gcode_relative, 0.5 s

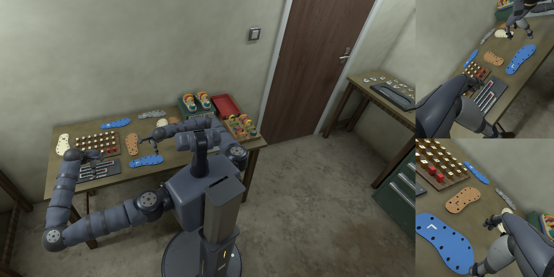R 528 5 64, 1 0 -100, 99 -13 1, 85, tips 15 -4 124, 24 97 126, 6 97 125, -10 40 66, -22 39 59. L 460 331 168, 0 0 -100, -82 57 0, 96, tips 15 12 123, 21 -106 124, 4 -106 125, -13 -107 122, -28 -104 102. Base. Camera -463 356 1143, 57 -43 -70, -57 -82 4

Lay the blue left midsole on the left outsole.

T1 G91 G1 X2.7 Y45.8 Z-17.3 A-0.1 B0.1 C-10.8 S85.7
